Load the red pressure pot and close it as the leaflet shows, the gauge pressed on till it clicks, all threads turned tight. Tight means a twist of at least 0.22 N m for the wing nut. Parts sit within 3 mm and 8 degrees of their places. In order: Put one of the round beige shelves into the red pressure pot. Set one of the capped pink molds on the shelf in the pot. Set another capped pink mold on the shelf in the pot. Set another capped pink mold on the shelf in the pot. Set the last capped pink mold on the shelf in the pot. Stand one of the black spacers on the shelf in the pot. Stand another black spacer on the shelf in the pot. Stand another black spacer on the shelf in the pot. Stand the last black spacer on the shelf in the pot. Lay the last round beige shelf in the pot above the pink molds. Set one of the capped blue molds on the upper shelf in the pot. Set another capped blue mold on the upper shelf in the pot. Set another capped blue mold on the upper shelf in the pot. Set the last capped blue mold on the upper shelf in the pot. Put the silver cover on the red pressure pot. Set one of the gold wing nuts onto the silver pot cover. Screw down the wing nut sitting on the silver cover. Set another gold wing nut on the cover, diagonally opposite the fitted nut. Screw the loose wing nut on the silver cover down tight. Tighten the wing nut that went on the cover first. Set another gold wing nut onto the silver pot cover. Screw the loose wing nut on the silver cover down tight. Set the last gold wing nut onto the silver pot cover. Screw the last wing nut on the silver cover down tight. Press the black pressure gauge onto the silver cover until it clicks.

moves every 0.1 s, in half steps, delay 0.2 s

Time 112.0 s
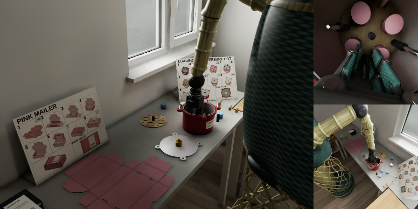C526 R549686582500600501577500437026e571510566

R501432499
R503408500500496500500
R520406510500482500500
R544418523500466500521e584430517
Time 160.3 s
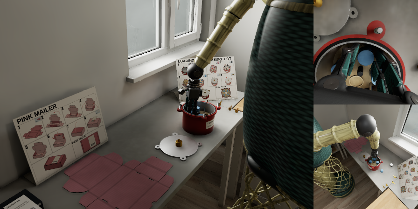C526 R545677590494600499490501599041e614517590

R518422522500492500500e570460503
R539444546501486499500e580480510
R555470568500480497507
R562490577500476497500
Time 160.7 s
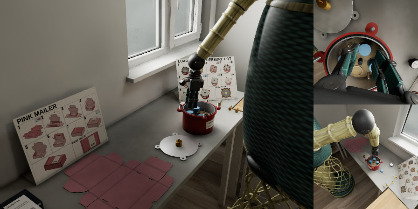C526 R547663592494600499487500599041e623508589

R567498581501474496500e582526517
R567500581501474496500
R562510575503472497500
R557528568503472497500
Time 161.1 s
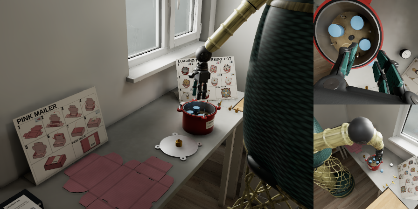C526 R560659608496600499470500595048e641511593

R542554552501472496500e525552514
R521578527501472496500e497562516
R506578508501478499500e479558514
R497556500501486499500e479538508
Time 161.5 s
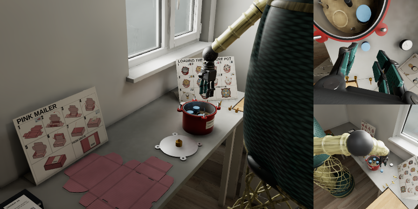C526 R572665623499600499451500587048e652519595

R499528499501492499500
R498508496
R497502497
hold
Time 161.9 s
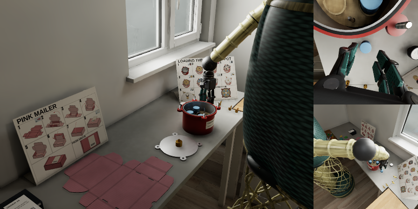C526 R573678624500600499440501580048e648529598

hold
hold
hold
R500496497
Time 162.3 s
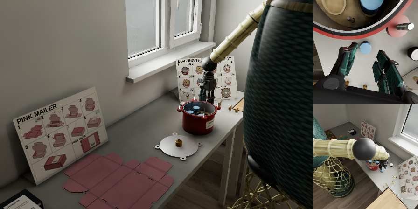C526 R573678624500600499440501580048e648529598

hold
R499498499
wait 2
R499512499
R500526497
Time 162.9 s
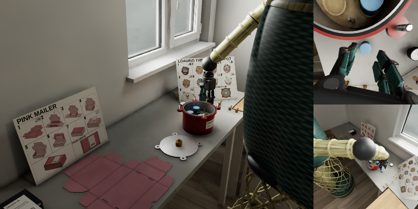C526 R573678624500600499440501580048e648529597

R501542499
R500552500
R501552499e485540505
R499544499e489534503
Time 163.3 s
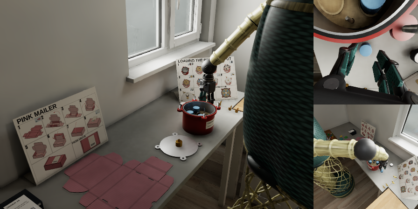C526 R573683623500600499440501580048e645532598

R499534499e490524502
R499524499e493520502
R500514500e497508500
Re497502500
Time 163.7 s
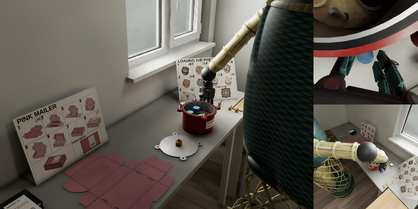C526 R573693623500600499440501580048e642539599

hold
R500498497500500500483
hold
hold
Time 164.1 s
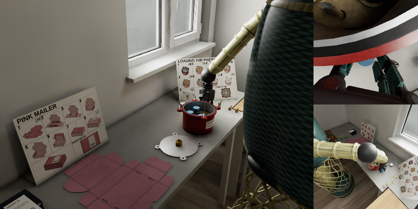C526 R573695623500600499440501580048e642541599

hold
hold
hold
R500484500500500500496
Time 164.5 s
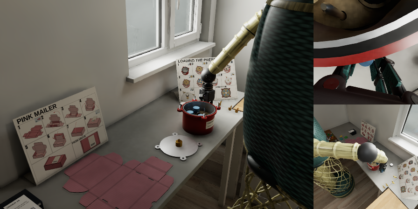C526 R573695623500600499440501580034e642541599

R500464500
R499434499e522456496
R500412497e531442493
R499398499e536434490
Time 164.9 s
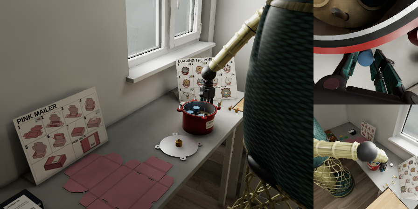C526 R573690623500600499440501580034e643538599

R498396493500502500500e533432487
R496404472501508499500e520428483
R492416449500518497500
R488438427498528496500
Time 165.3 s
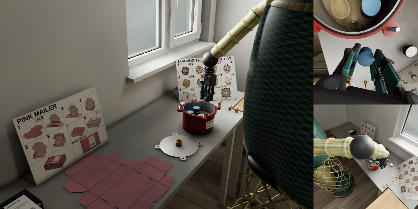C526 R573668622499600500441500581034e650524596

R487460413500534494500
R487474407501534496500e456446480
R487482413501536496500
R491504430501536496500
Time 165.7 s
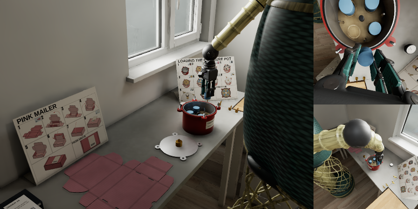C526 R570657606502600500460501592034e648508592

R493528451501534496500
R494536473500526497500
R497532489500516497500
R498518496500508500500
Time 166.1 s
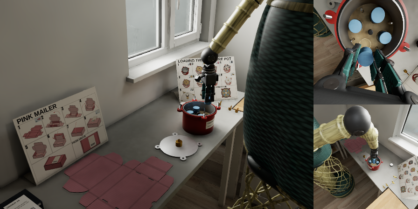C526 R568659593505600500485500599034e635501588

hold
R500498500
hold
hold
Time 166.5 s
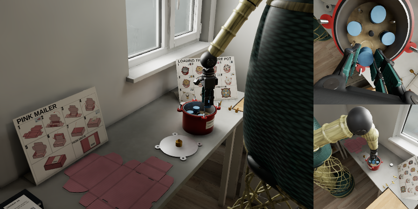C526 R568662592506600500490501600034e631503589

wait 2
R500500500
R501500501
hold
R500498500
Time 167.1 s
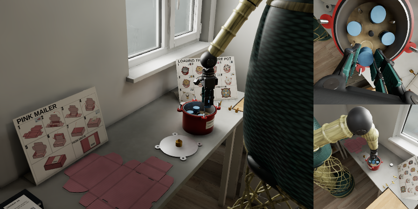C526 R568662592506600500490501599034e631503589

R499498499
R499504499
R500516500e497516506
R500532500e492526509
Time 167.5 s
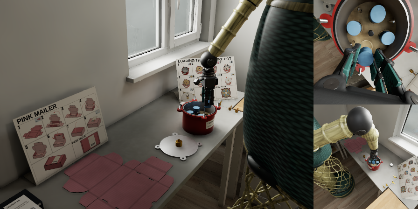C526 R568662592506600500490501599034e631503589

R500548500e478536510
R500550500e476536508
R500540500
R501522499
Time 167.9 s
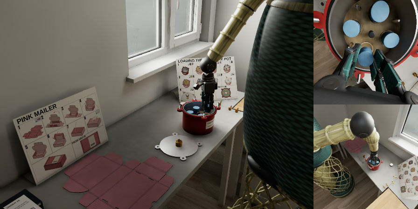C526 R569671592506600500490501599034e629508590

hold
hold
hold
hold
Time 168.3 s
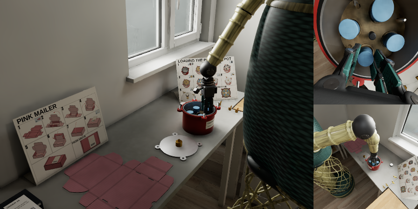C526 R569675592506600500490501599034e626512591

R500504500
R501508501
R500508500
R499504501
R499504499
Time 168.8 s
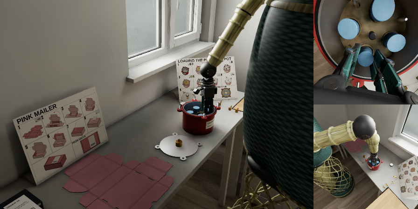C526 R569676592506600500490501599034e626513591

R499504499
R499504499
hold
R500502500
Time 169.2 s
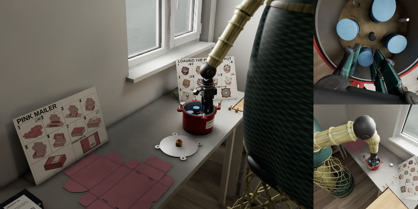C526 R569677592506600500490501599034e625514592

R500500500
hold
hold
R500500500500500500510
R500500500500500500507
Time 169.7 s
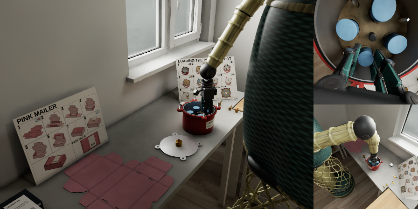C526 R569677592505600500490501599034e625514592

hold
hold
R499490499
R499476499
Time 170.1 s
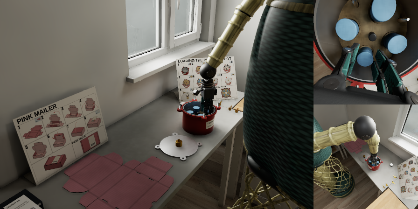C526 R569678592505600500490501599041e625514592

R497452497e522466493
R495424493e535450488
R483420477e519446482
R462442452e483456480
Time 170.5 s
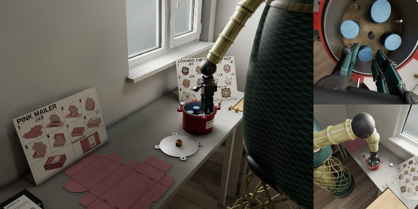C526 R568670592505600500490501599041e627510591

R441470434500500500507e451472480
R432490426499500501500
R431502422
R432504420500500503500e416498473
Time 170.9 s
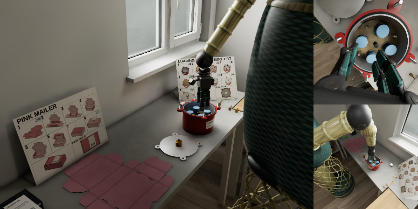C526 R559659582505600500490500599049e625500587

R428502419e419500473
R428502419500500503500
R428504419
R429504420497500503500e426506466
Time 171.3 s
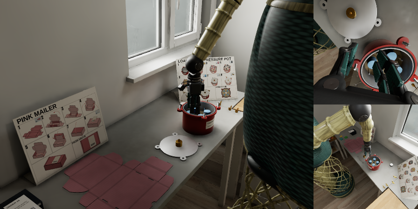C526 R544660564503600500490500600048e606499581

R434516427e430516470
R449542440499500504500e428532473
R464568459e431552481
R483588482500500503500e441564490
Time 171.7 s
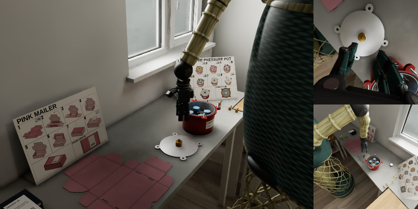C526 R529663548502600499490501600048e588501573

R496584496e457560497
R501560501500500503500
R501530501
R500510500
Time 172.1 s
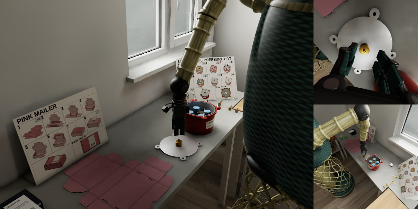C526 R525680544501600499490501600048e575514570

R500502500
hold
hold
R505510497
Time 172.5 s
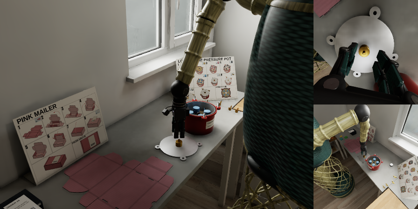C526 R525683544500600499490501600048e573517570

R510520495
R507530495
R504538498
R503542500e487538502
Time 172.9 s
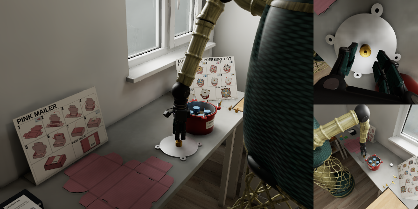C526 R527686543500600499490501600048e572518570

R500540500
R500534500
R500526497
R499514499
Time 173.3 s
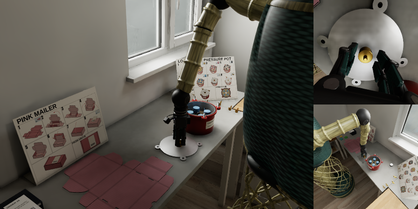C526 R527695543500600499490501600048e569525570

hold
hold
hold
R500498500500500500474
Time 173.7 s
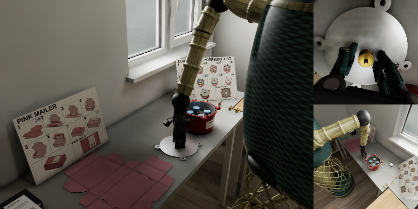C526 R527697543500600499490501600048e567528569

hold
R500500500
hold
hold
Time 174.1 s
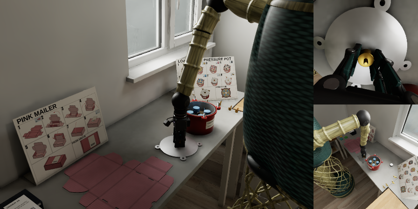C526 R527697543500600499490501599032e568528569

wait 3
R500484500
R500464500
R499428499e529440504
R500396497e541420505
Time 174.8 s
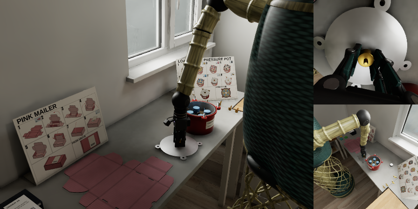C526 R527696543500600499490501600032e568527569

R500384497e548410503
R500384500e553416504
R500388503e561422507
R505394512e569430511
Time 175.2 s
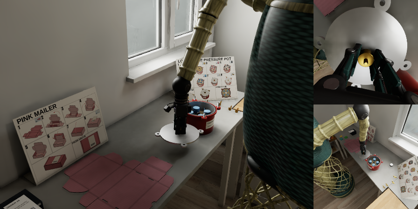C526 R527675543500600500490500600032e575512569

R518420540e578456524
R528448571
R536476592
R539492600e583514545
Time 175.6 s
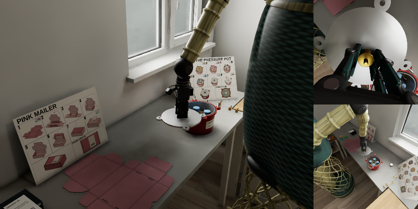C526 R530656549500600500490500599032e589497572

R541498601
R539496597
R538494596500502500500e575520533
R539496591500502500500e572524530
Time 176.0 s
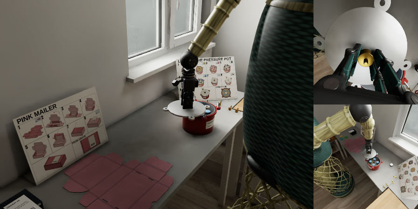C526 R538655571500600499490501599032e608500582

R531496571
R519496544
R507494517
hold
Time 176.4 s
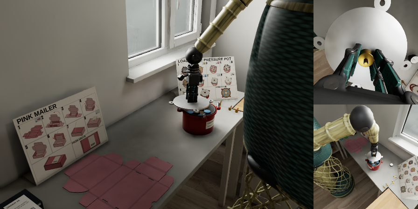C526 R546656589500600498491502600032e622504588

hold
R499492499
R503494500
R511494499
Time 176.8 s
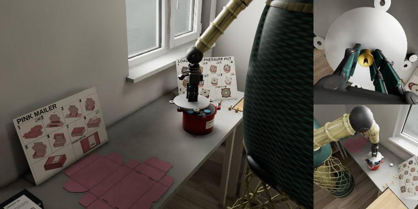C526 R546656590500600499491501600032e624504588

R524494500
R541496502
R551498503e537494504
R540504501500502500500e529500504
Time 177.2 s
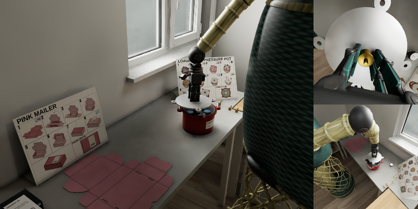C526 R550656590499600499491501600032e625504588

R520506502
R506504500
hold
hold
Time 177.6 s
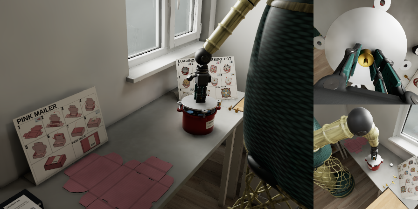C526 R557658591499600499491501600032e631503589

R501492499
hold
hold
R497494497
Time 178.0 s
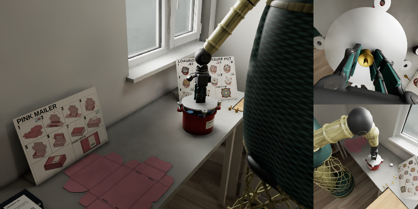C526 R557658591500600499491501600032e631504589

hold
hold
hold
R501500499
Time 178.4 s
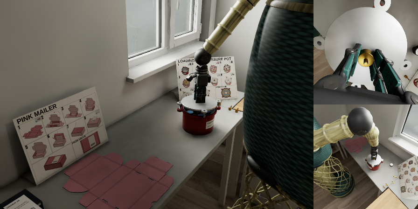C526 R557658591500600499491501600032e630504589

R503506497503498500500
R503510497
R500512497
R499514499
R499518499
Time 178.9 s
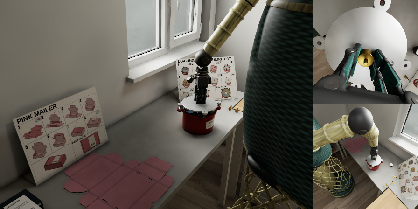C526 R557660591500600500491500600032e628504589

R501516499
R501510499
hold
R499496499
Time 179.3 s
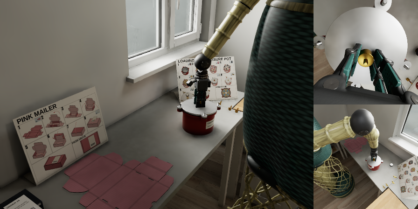C526 R557665591500600500491500600032e626507589

hold
hold
R500500497500502500512
hold
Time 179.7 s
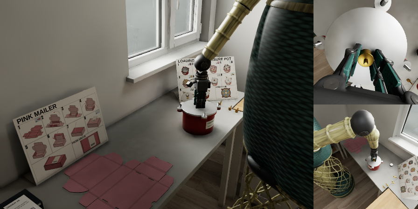C526 R557666591500600500490500600032e625508590

R501500499
hold
R500492500e510498501
R500476500e517488499
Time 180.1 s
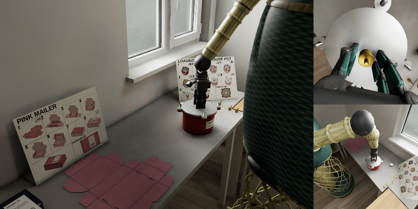C526 R557666591500600500491500600044e625508590

R502454504500498500500e527474494
R503434511500494500500e542462492
R510440531500486500500e555478498
R520470561500476500500e563508511
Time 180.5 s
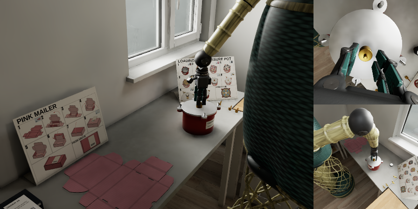C526 R558659591500600500490500600044e629505589

R528504582499468499500e561536519
R530522595499464499500e552550523
R530526595500464500500e545556522
R530526592500464500500e542554519
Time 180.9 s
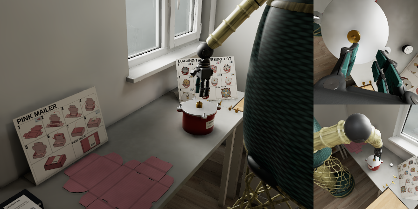C526 R562654605500600499471501596044e641506591

R530526592503464500500e536554516
R532526593503464500500e530554514
R530528595500464500500e526556513
R530528595500464500500e519556512
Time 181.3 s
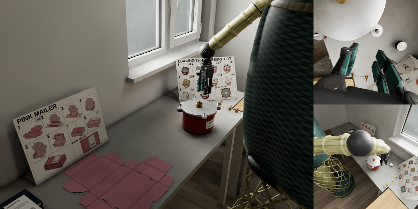C526 R569660626500600499446501584044e651518595

R530528595501464501500e515556511
R530528592501464501500e510558509
R529526591503462500500e502560510
R526528591501462499500
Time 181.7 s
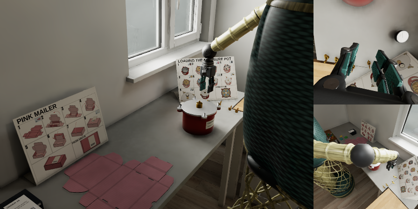C526 R576667647500600499425501567044e656531598

R521538578501464499500
R516554557501464501500
R512556535501470501500
R504544517503480500500
